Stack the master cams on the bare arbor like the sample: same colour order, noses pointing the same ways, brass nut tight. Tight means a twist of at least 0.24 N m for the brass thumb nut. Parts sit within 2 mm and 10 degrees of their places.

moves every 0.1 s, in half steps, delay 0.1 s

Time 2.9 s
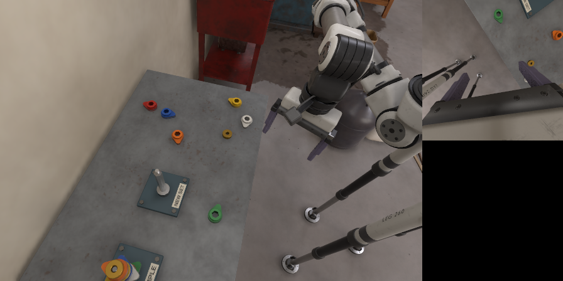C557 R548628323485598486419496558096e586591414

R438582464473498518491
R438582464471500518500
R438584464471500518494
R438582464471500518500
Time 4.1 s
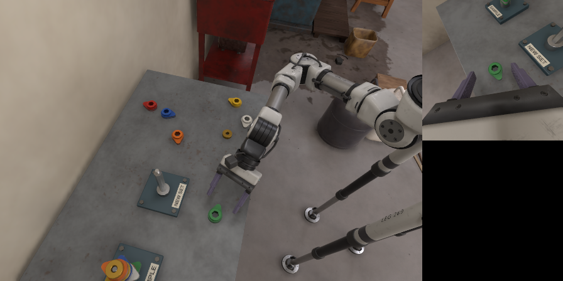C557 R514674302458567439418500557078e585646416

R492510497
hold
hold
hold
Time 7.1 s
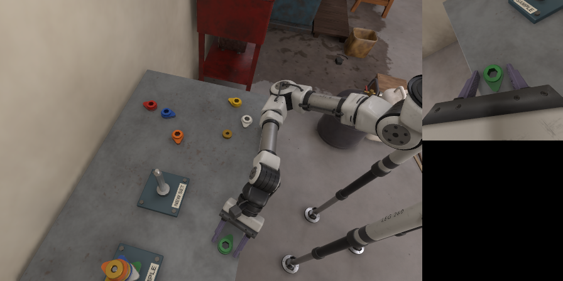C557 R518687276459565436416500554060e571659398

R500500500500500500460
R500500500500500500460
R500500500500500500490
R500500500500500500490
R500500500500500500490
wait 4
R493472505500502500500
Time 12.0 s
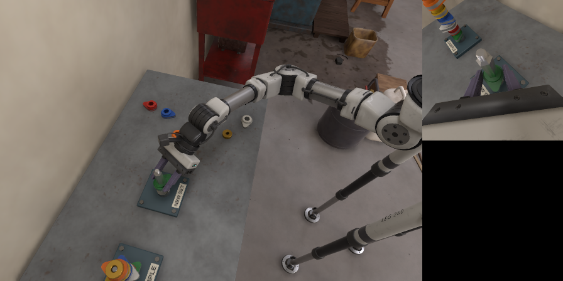C557 R469672315447565445428501570044e570648404

R500540500
R500526500502502499521
R500512500
R500504500
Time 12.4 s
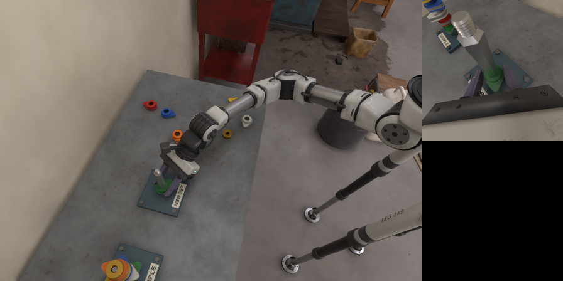C557 R469678315447565446429500570044e571650403

hold
hold
hold
hold
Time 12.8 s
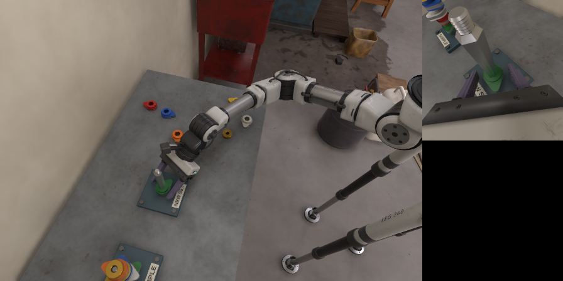C557 R469678315447565446429500570065e571651403

hold
R509490516501510502500
R516480535499522503503
R516474552499532503500
R511476560498536501504
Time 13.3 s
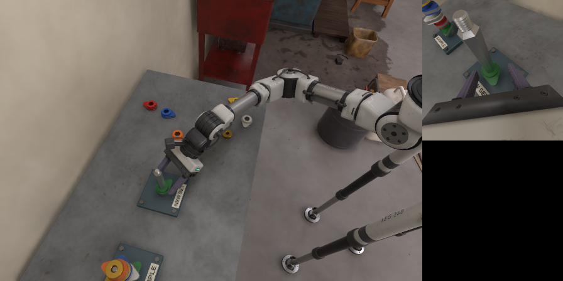C557 R472675321439564453439500579067e576651407

R502480568498540501500
R493484574498540501500
R486490577501540502500
R479494577501540502503
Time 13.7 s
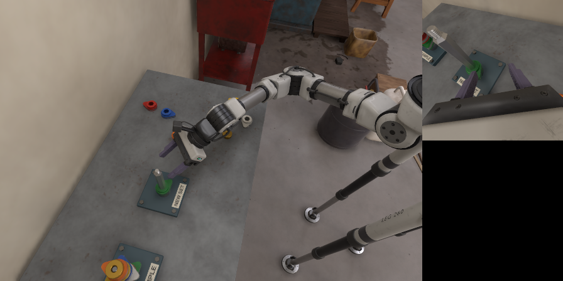C557 R471672335428563471462500593069e581652410

R476496579501540502500
R473496582501540502500
R473498584501540502500
R475498581501540502500
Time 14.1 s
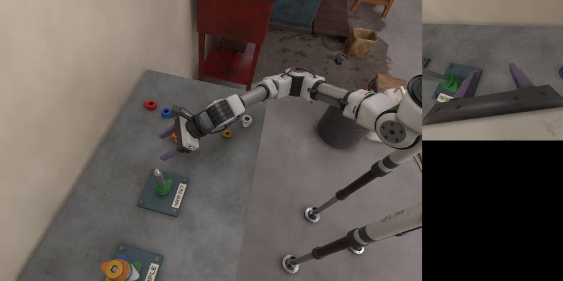C557 R466671350423563489486500599072e582654410

R475498581501540502500
R475498581501540502503
R475500583501540502500
R476504581501540502504
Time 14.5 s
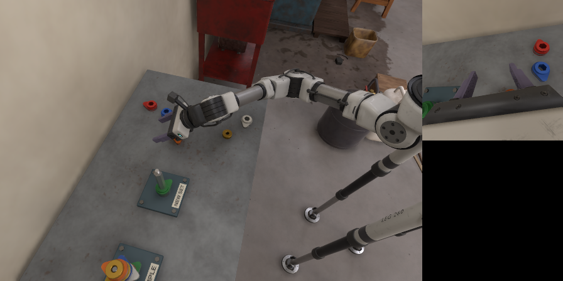C557 R460671368423562514517500599075e580655409

R478508580501540502500
R478510580501540502500e482490488
R480512579501540502500e479470496
R480514579501540502500e474452500
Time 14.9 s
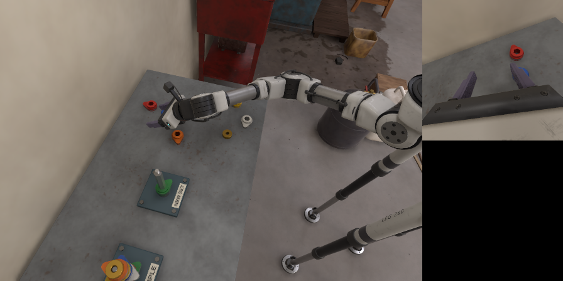C557 R455673384429561535544500590076e576652407

R480518579503540501500e470444499
R480518575503538501500e467444494
R486518562501532502500e470454490
R490514545501524502500e477462490
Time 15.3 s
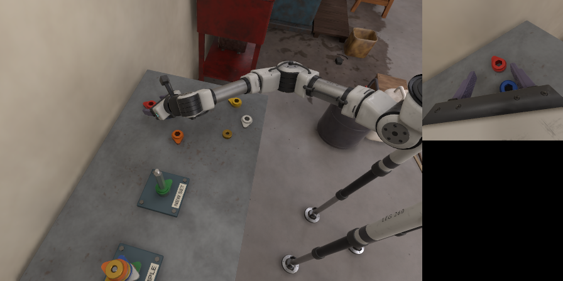C557 R452677399439560552566500576076e570642406

R495506526501514502500e484476493
hold
R501500502
R500500500
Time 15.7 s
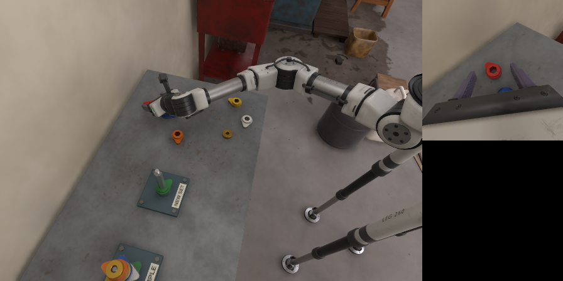C557 R451678403442559556570500571076e568639405

hold
R495510504500500500492
R487524510e491488495
R482534514499498498486e486478493
R482532514e486472493
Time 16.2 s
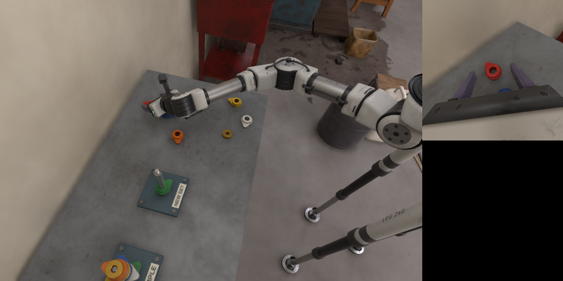C557 R450680403442559556570501571076e568638404

R487528512500498500484e489484494
R491524510
R496518506500500500500
hold
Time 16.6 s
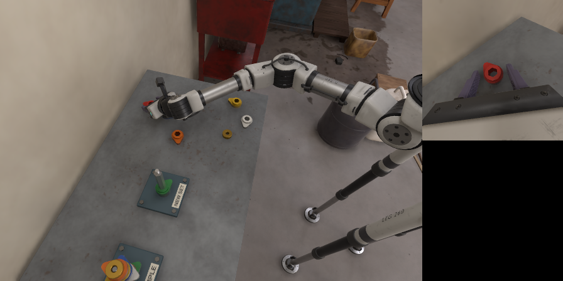C557 R447686406442559556569500572060e565635403

R499502498
R499500498500500500460
R500500500500500500460
R500500500500500500460
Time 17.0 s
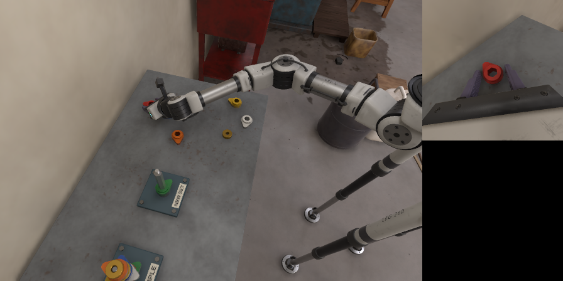C557 R446687406442559556570500572044e565636402

R500500500500500500490
R500500500500500500490
R500500500500500500490
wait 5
R501476491500492500500
R501454482500484500500
R501440471500472500500
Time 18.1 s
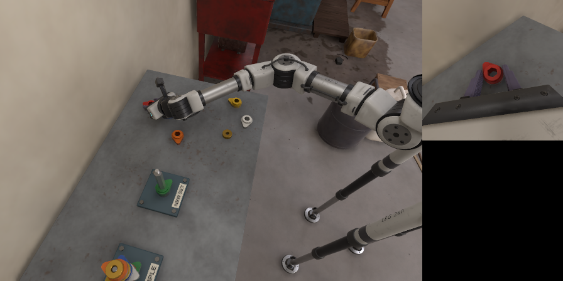C557 R446684405440560554567500574043e566635403

R503444460500466500500
R505450453500460500500
R507454448500460500500
R507458448500460500500
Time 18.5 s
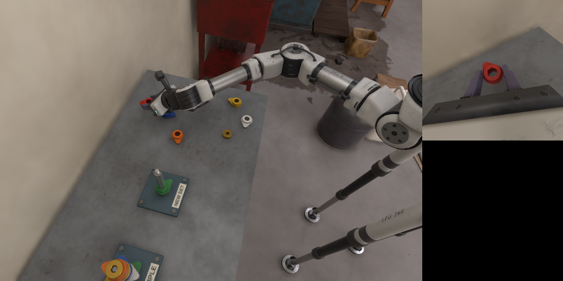C557 R448673396428560536544500590043e573628411

R508458445500460500500
R510460444500460500500e523468519
R510462440500460500500e525468518
R510466440498458501500e519470516
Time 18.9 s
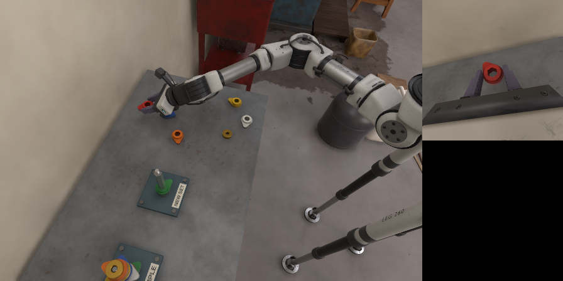C557 R449665386422560517521499598043e577624414

R511470437498458501500
R514466438500460500500
R515466436500460500500
R515468436500460500500
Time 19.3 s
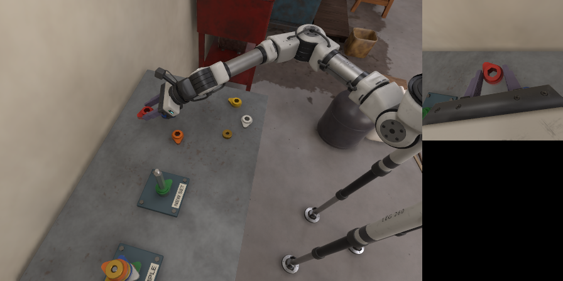C557 R453658371420560491489500599043e581617417

R513470436500460500500
R515468436500460500500
R515468436498460501500
R518468437498460501500
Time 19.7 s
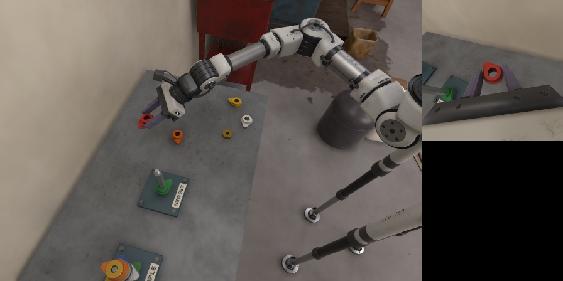C557 R456652358426560470462500593043e581613417

R518470437500460500500
R518470437500458500500
R518472437500458500500
R518476439500460500500
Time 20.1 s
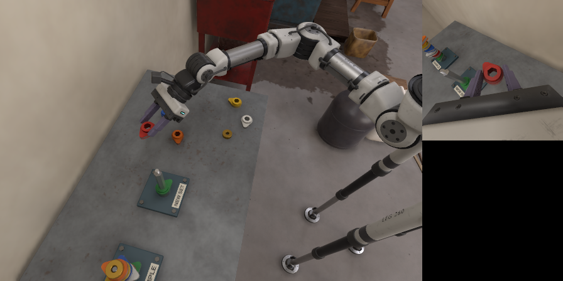C557 R459646345437560450437500578043e578617415

R520480436500460500500
R521484435500460500500
R521488435500460500500
R522492437500460500500
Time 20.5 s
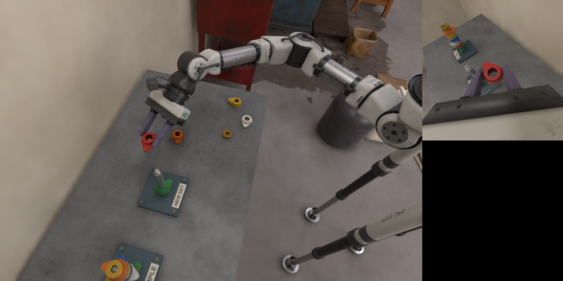C557 R464643333454560435418500558043e572622410

R522496437498460501500
R522500437500460500500
R520504438500460500500
R518506448500466500500
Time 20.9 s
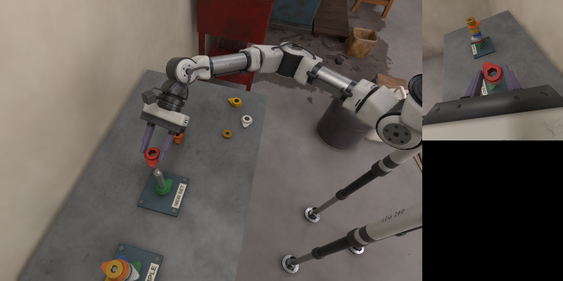C557 R468642322471560425407500536043e566625405

R514506460500476500500
R509504479500488500500
hold
hold
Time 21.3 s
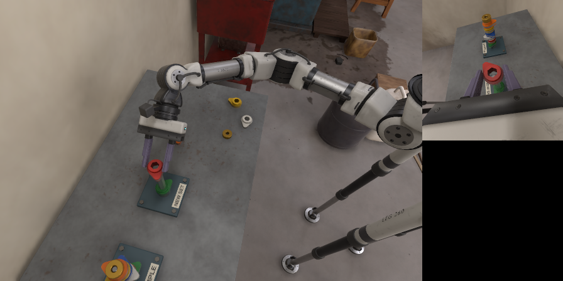C557 R470644315482560422402500522043e561627399

hold
R501508497
R501518497500498500500
R502524499
R500526500
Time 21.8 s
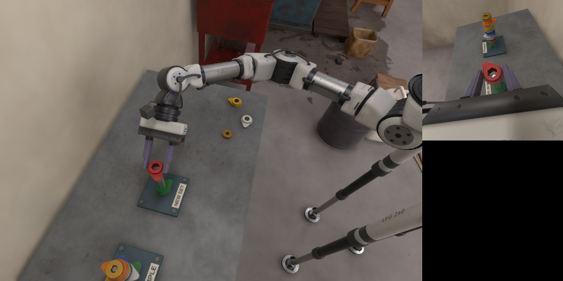C557 R470645314483560422402500521043e561628399

R500528500
R500534500
R500548500
R500562500
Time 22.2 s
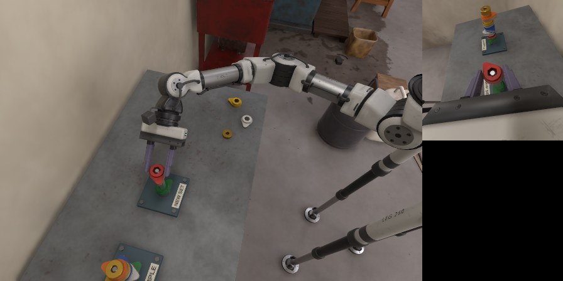C557 R470651315483560422402500521043e561631399

R500570500
R500568500
R500560500
R500552500
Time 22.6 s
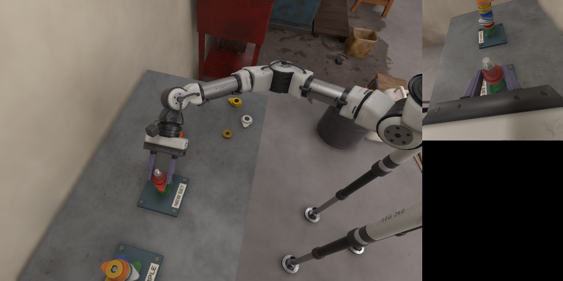C557 R470666315483560422402500521043e563640398

R500538500
R500526500500500500521
R500512500
hold
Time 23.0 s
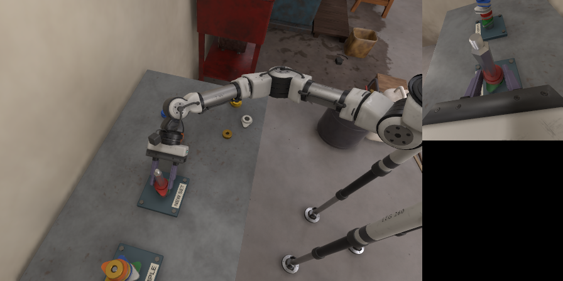C557 R470673315483560422402500521043e563643398

hold
hold
hold
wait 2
R502494510502510499500
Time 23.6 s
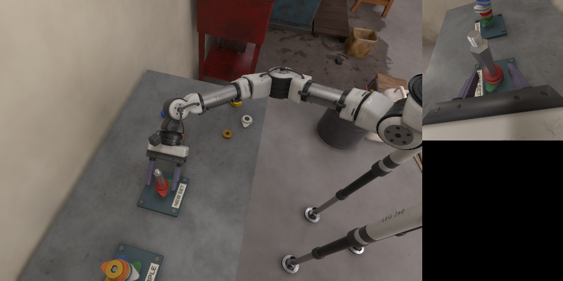C557 R470673315483560422402500521064e563643398

R503490523504522499500
R505484535506532498500
R509484537507538497503
R511486539507540497500
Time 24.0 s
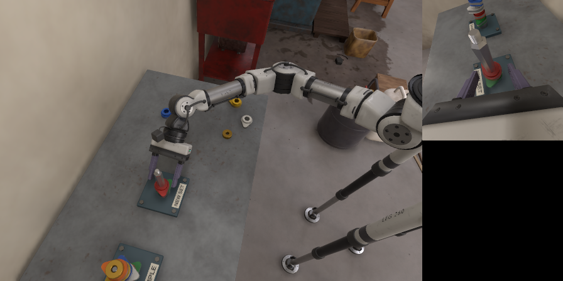C557 R471671319472562427407500537064e569638406

R515488537507540497504
R517492536507538495500
R519492536507538495500
R521496537507540495500
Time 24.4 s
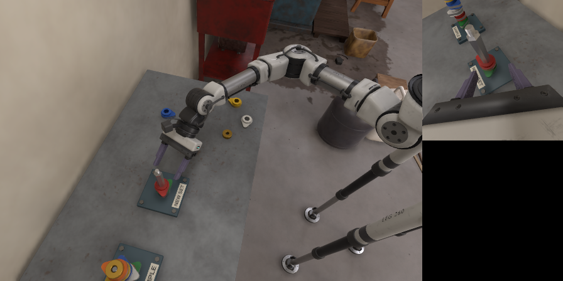C557 R474669327455567441420500561068e577627414

R526496537506540493500
R528498536504540494503
R529500536504540494500
R531502533504540494500
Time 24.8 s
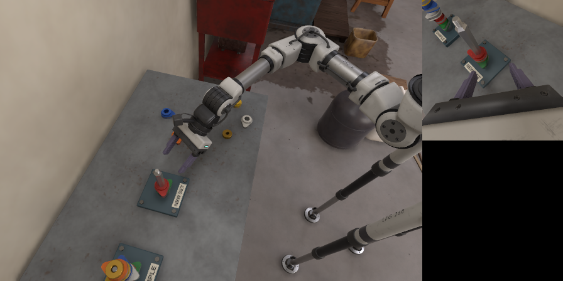C557 R479668334443570458440500580071e582616418

R532504532503540492500
R533504534503540492500
R535502533502540495500
R535502533502540495503
